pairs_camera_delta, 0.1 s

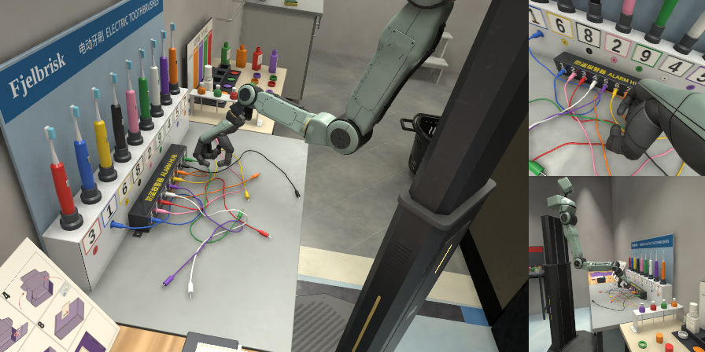R -165 -29 1271, 0 96 29, -98 -6 19, 12, tips 22 35 128, 24 78 130, 8 53 89, -13 49 80. Base. Camera 844, 11 -79 -60

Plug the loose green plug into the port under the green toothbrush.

position x=+10 y=+13 z=-15 rotation rx=+1.3 ry=-15.8 rz=-10.6 grip=+1 thumb thumb_x=+0 thumb_y=+0 thumb_z=+0 index index_x=+0 index_y=+0 index_z=+0 middle middle_x=+0 middle_y=+0 middle_z=+0 ring ring_x=+0 ring_y=+0 ring_z=-1 | base forward=+0 left=+0 turn_left=+0.0
